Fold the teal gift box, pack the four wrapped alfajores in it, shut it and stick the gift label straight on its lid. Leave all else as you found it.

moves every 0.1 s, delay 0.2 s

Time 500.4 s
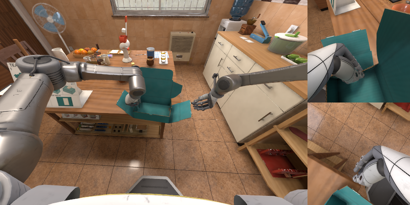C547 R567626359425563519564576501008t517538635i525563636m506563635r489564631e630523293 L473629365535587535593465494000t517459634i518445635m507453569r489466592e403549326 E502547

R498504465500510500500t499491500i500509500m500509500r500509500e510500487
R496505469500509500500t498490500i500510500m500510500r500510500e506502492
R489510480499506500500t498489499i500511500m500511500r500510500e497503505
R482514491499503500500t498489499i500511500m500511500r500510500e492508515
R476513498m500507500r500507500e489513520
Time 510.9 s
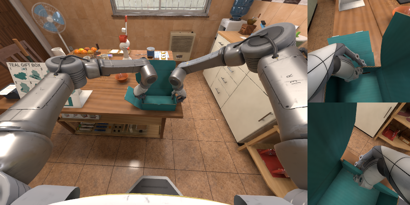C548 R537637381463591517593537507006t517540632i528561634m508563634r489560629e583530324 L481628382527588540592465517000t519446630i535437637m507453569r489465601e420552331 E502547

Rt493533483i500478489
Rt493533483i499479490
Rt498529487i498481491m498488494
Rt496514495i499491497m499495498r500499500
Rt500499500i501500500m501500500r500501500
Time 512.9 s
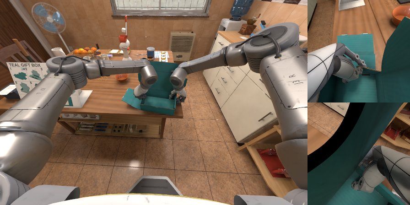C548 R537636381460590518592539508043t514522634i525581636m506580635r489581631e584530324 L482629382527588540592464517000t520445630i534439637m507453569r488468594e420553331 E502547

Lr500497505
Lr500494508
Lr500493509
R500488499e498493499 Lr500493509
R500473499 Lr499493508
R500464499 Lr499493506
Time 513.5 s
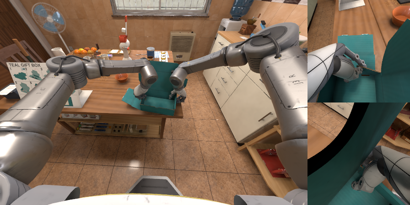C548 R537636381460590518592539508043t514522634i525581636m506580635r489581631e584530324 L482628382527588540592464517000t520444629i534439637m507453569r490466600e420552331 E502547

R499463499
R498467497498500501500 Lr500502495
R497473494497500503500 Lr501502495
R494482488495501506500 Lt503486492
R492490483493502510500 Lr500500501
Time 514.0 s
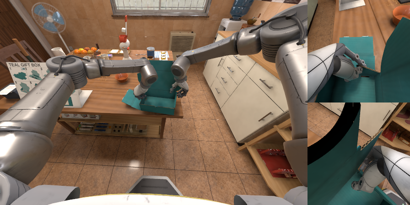C548 R537620380460590517591540508043t514522634i525581636m506580635r489581631e587519320 L481628382527588539592465517000t520443629i534438637m507453569r489465600e420552331 E502547

R491494480492502511500 Lr500500499
R490496480492502512500i499498500 Lr500500499
R491497485494501509500i499497500m500496500
hold
Ri499495499m500495499
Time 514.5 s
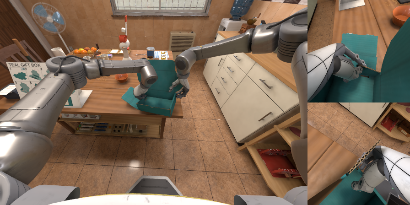C548 R532614372446584509584554499045t514522634i525583636m507583636r489581631e596518317 L481628382527588540592464517000t520443629i534438637m507453569r490467596e419553331 E502547

Rm500495499
Rm500494499
R498505499i500496500
R499511498i500496500m500495499
R499515498m500495499
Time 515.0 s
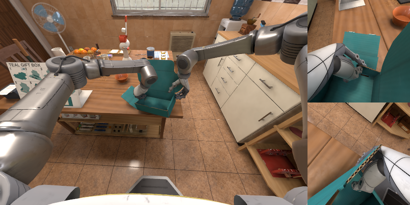C548 R532613370444582507582557497044t514521634i524581635m506582636r489581631e597519317 L481628382527588540592464517000t520443629i534438637m507453569r490467596e419553331 E502547

R499515499
R500516498e497509504
R500516498i500499500m500499500
R498511499i499500500m500501500
R498505499i500501500
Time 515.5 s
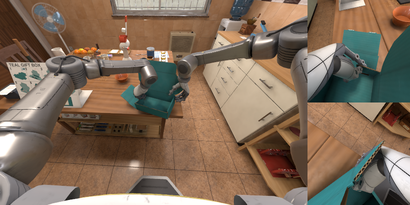C547 R533619369443582507582557497040t514521634i525578635m506577635r489581631e598522317 L481628382526588540592465517000t520443629i535438637m507453569r490467596e419553331 E502547

Rm500501500
Rm500502500
Lt502488494i492514496
Lt501494497i496506498
L501502500t500501500i500501500
Rm500501501 Li500500499
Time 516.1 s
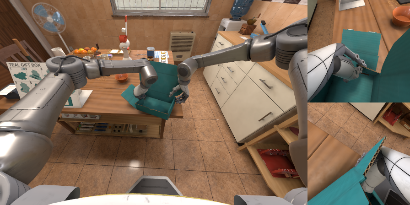C548 R533622369443582507582557497042t514522634i525580635m506580635r489581631e598523318 L481628382526588540592465517000t520442629i535438637m507453569r490467596e420552331 E502547

L500500500t500501500i500500499
R498500499i499500500 Lt500501500
L500497499t499505501i498499500m500500502r500499495
L499488498t497516504i488496500m500501506r500498488
L497477496t496521504i482495498m500500507r500494483
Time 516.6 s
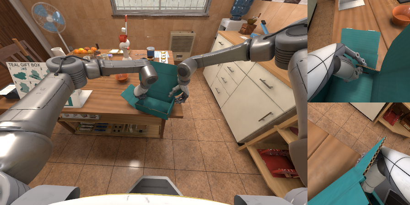C548 R533622369443582507582557497043t514522634i525580635m506581636r489581631e598523317 L482628382527588540592464516000t520445629i536435637m507453569r490467595e420552331 E502547

L496470495t497517503i486496498m500500507r500494486
L495468494t498509502i490499498r500496493
L495468495i496500499m500500503r500496495
L495469495i500501500r500498497
Ri501500500 L498478496t500501500r500498497
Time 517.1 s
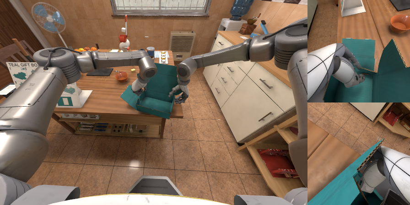C548 R533622369443582507582557497043t514522634i524580635m506581636r489581631e597523318 L480617380527588540592464516009t516466634i517429635m507453579r490460576e417546330 E502547

L499490498
hold
hold
R500495492 L485494495499506497500
R499490485 L471488492497513493500
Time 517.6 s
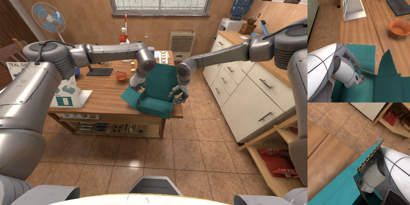C548 R533622369443582507582557497043t514522634i525580635m506581636r489581631e597523318 L479608379527588540592464516010t515468634i517430635m507453580r490457572e415540329 E502547

R495487482501503500500 L463485490496516490500
R492487483500506500500 L461485489495516490500
R489486484500510500500 L461485490495517490500
R486485485500514500500 L461485491495518489500
R485487487499515500500 L461484491495518489500
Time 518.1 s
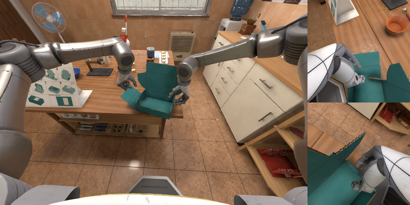C548 R531617362443582511582557492043t514522634i525580635m506581636r489581631e599519316 L464602374547585525588452497010t515468634i517430635m507453580r490457572e394538320 E502547

R486490489499513500500 L462485491496517490500
R491496492500508500500 L465486492496516490500
R497502496 L471488492496514491500
L483492495498509495500
R501501499
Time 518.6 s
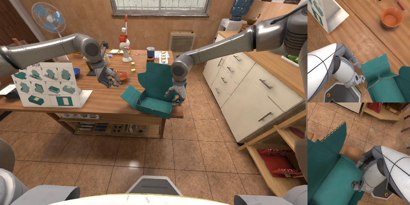C548 R525613357447582523578557475043t514522634i525580635m506581636r489581631e594513316 L445594369566575501573436476010t515468634i517430635m507453580r490457572e372538302 E502547

hold
hold
hold
hold
hold
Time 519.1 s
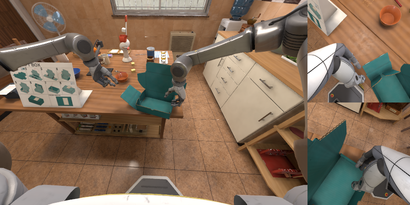C548 R524613357447582523578557475043t514522634i525580635m506581636r489581631e594513316 L442592368568573496570433473010t515468634i517430635m507453580r490457572e368539298 E502547

R502499498 L501498498
hold
hold
hold
R501506499
R501512498
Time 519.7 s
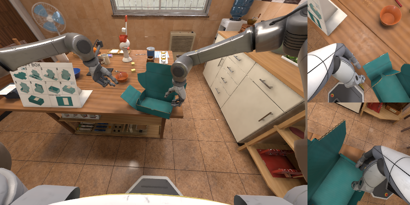C548 R525613357447582523578557476043t514522634i525580635m506581636r489581631e594513316 L442592368568573496570433473010t515468634i517430635m507453580r490457572e368538298 E502547

R500513498e495507505
R500510499e495505504
R500510499
R500512499i500503501
R499511500i500506501m500506502
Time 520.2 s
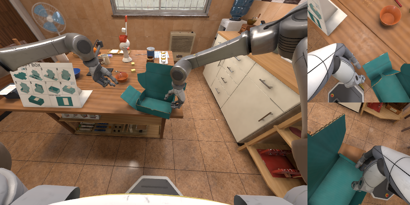C547 R525618357447582523578557475040t514522634i525577635m506577634r489581631e593515318 L442592368568573496570434473010t515468634i517430635m507453580r490457572e368539298 E502547

Ri500509502m500509503r500504501
R498508500i500511502m500511504
R498506500i500512502m501512504r500506502
R498504500i500514503m501513505r500506502
R498504500i500514502m501514504r500506502 L501499500
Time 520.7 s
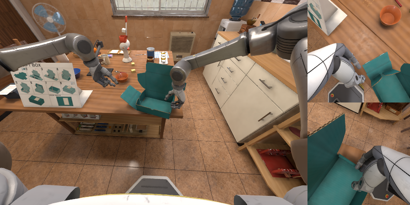C547 R525619357448583522579556475036t514522634i525574634m506574633r489577630e592516318 L442592368568573496570434473010t515468634i517430635m507453580r490457572e368539299 E502547

R499505499i500514502m501514504r500505501
R500506499i500513501
Ri500513501m501513503
hold
Ri500513500m501513503
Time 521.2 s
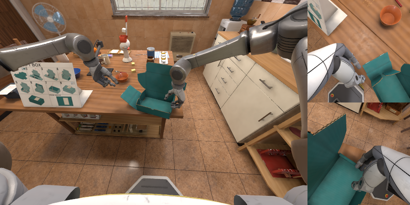C547 R525617357448582522579556475040t514522634i525578636m506578635r489582632e593515318 L442592368568573496570433473010t515468634i517430635m507453580r490457572e368539298 E502547

Ri500514500 Lt499504501i500494502m500500505r500500501
Rm501513503 Lt497517503i501482503m499498521r499501514
Rr499502500 Lt495531501i504469501m498476544r498492539
Rm501514503r499501500 Lt495534498i504469498m497442547r497452556
Ri501513501 Lt496524496i507477496m501446528r498434541
Lm502468507r500445515
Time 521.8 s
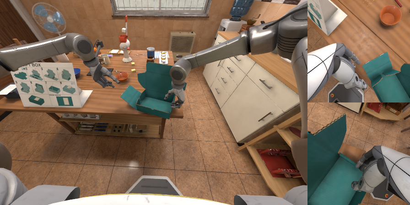C547 R525617357448582522579556475042t514521634i524580635m506579635r488583632e593515318 L442592368568573496570433473054t511492637i519404638m505440618r488454603e368539298 E502547

Ri501514501r501500500 Li503496499m502484500r503475500
Lr502491499
Rm501514504r500499500 Lr501496499
Rr500498500 L501500501t501496501i500505501m500503500r500500499
Ri501514501m501515504 L500504505499500499500t501492501i500508501m500507500r500505500
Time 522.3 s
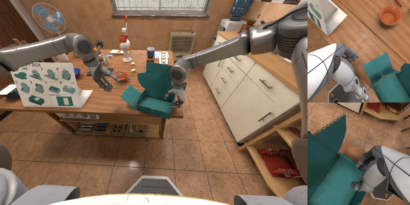C547 R525617357448582522579556475042t514521634i525580635m507580635r489583632e593515318 L442592368568573496570433473104t509510633i525387635m506388635r489388632e368539298 E502547

L499509509499500498500t502490500i500510500m500510500r500509500
L498511511499500498500t502490500i500509500m500510500r500510500
L497511512499500498500t502490500i500509500m500511500r500510500
L498510512499500498500t502490500i500510500m500511500r500510500
L498510511500499498500t502490500i500510500m500511500r500510500
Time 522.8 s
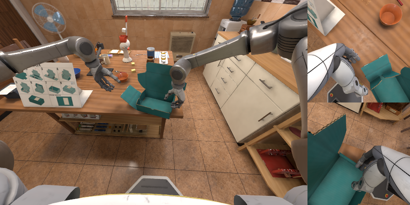C547 R525617357448582522579556475042t514521634i525580635m507580635r489581632e593515318 L441596372570571495568432474083t511498634i525400636m506399635r489397631e369541300 E502547

L498510511500499498500t502490500i500510500m500510500r500511500
Rm500515503 L498510511499500498500t502489500i500510500m500510500r500511500
Ri502513501 L498511512499500498500t502490500i500511500m500510500r500511500
L498511512499500498500t501491500i500511500m500511500r500510500
L498511512500500498500t501492501i500511500m500511500r500510500
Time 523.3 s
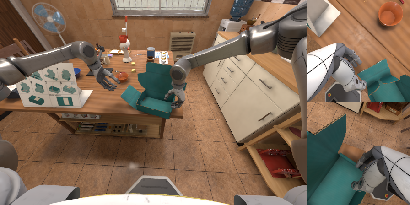C547 R525617357448582522579556475043t514521634i525580635m507580635r489581632e593515318 L440602379573568494565428475047t514480634i525418636m506418635r489416631e371546303 E502547

L497510512500499498500t501491501i500511500m500511500r500510500
L498510511499499498500t502491500i500506500r500511500
L498511510499500498500t501495500i500506500m500505500r500505500
Ri502513500 L498511509t501495500i500504500m500504500r500505500
L499511508500499499500t500499500i500502500m500501500r500503500
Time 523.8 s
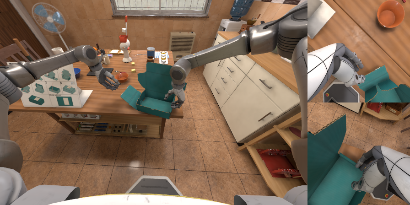C547 R525617357448582522579556475043t514521634i525580636m507580635r489581632e593515318 L438608385576564493561425477017t516467635i525433636m506434635r489433631e374551306 E502547

L500512506500499499500t501492498i499505498m500503499
L501512504t500498500i500501500m500501500
L502513502500500500500t500499500
L502513500
L502513499
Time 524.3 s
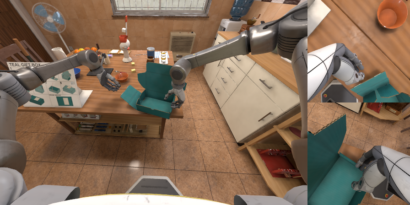C547 R525617357448582522579556475043t514521634i525581635m507580635r489581632e593515318 L437614389578563493560423478008t517461634i525438635m506437635r489436631e376555308 E502547

L502513499
Rm499516503 L502513499
L503513499
Ri501513501 L503513499
L503512499
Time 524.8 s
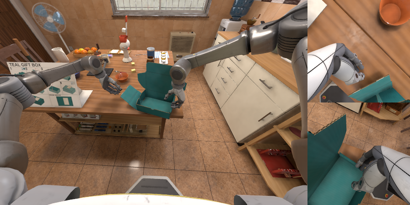C547 R525617357448582522579556475043t514521634i525581635m507580635r489581632e593515318 L438622389577563492560423478009t517462634i525437636m506437635r489436631e377559308 E502547

L502507500
Ri502512501
Rm500516503
hold
hold
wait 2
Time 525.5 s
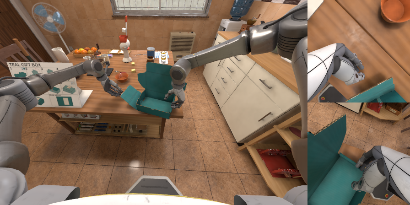C547 R525617357448582522579556475043t514521634i525581635m506580635r489581632e593515318 L438626389577563493560423478009t517462634i525437636m506437635r489436631e378562308 E502547

L501500500
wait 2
L501499500
hold
Ri502511502 L506505498t499503500i500497500m500496500r500497500
L514515495t499507500i500493500m500493500r500493500
L521519493t498510500i500490500m500490500r500491500
L524515493t498511500i500489500m500490500r500490500
Ri502512500m500516502 L524508492t498511500i500489500m500490500r500489500
L525501491t498509500i500491500m500491500r500490500
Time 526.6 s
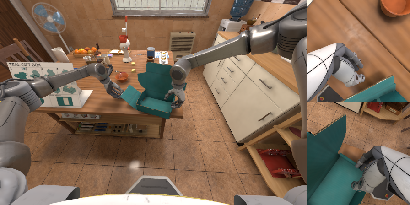C547 R525617357448582522579556475043t514521634i525580636m506580636r489581632e593515318 L442630387577563492560423478019t516467634i525432636m506432635r489431631e379564309 E502547

L525496491m500494500
L523494492m500495500e507494507
L520493494e506493506
L517492494m500499500e505498504
Ri502511500 L515491495m500501500e505498504
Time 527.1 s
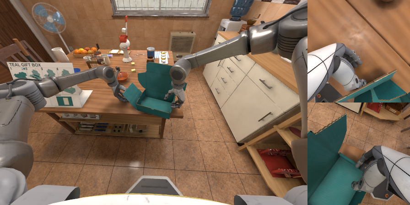C547 R525617357448582522579556475043t514521634i525580636m506580635r489581632e593515318 L455633383577563493560423478046t513480634i525418636m506418635r489417631e382564311 E502547

L514490495t500501500m500501500
Rm500515503 L513490496
L511490496
L510491497
L509491497t500502500
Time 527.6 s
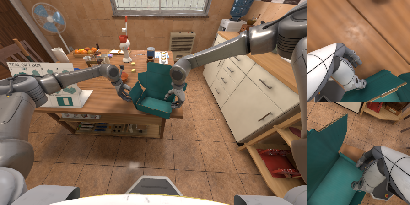C547 R525617357448583522579556475043t514521634i525581635m507581635r489581632e592515318 L463628380577563493560423478047t513480634i525418636m506417635r489416631e384562313 E502547

L512491496
Ri501510501m500514504 L516490495501500502500
L520491493502500505500t500502500
L523493492503501508500
Ri501509501 L524498491504501512500t499506500
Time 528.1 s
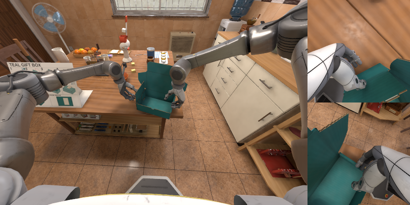C547 R525617357448583522579556475043t514521634i525581635m507581635r489581632e593515318 L468624378577563493560424478047t513481634i525418636m506417635r489416631e386559315 E502547

L525503491505500515500t498510501
Ri501509501 L520507493506500517500t499509501
L513509496506500517500
L508510497506500516500
L506511497506500516500
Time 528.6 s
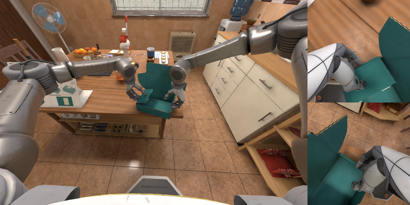C547 R525618357448583522579556475042t514521634i525580636m506579635r489581632e592515318 L479623375561579499575441471050t513483634i525418636m506417635r489416631e396552322 E502547

L504509498504500513500t500499500
L502505499502500507500t500496500i500503500m500501500r500503500
Rm500516503 Lt501491499i500506499m500502499r500506500
Ri501511500 Lt501491499r500506500
Lt500492499m500503500r500501500
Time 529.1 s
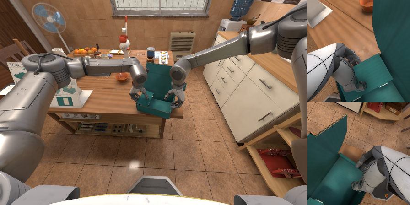C547 R525618357448582522579556475042t514521634i525580636m506579635r489581632e592515318 L481627374543590506586461467052t513485634i525417636m506417635r489416631e407549327 E502547

Rm500517503 Lt500494499i499504499r500502499
Lt499497500
L502502499501500501500t499495500i499506500m500502500
L502507499502500505500t499495500
Ri501510501m500517503 L502513499503500508500t499495499m500503499
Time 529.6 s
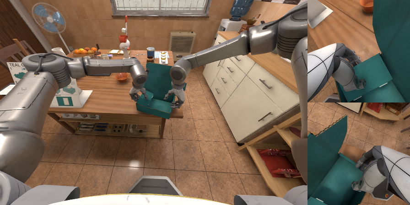C547 R525618357448582522579556475042t514521634i525580635m506579635r489581632e592515318 L480628374542591506587462467044t514480633i525420635m506419635r489420631e407549327 E502547

L502516499503500509500t499495499i500504499
L502516500503500509500t498497500i500504499
Rm500517503 L501514500503500508500t498496500i500505499m500503500
L500511500503500506500t498496500m500502501
L500507500502500504500t498494499i500505499m500502500
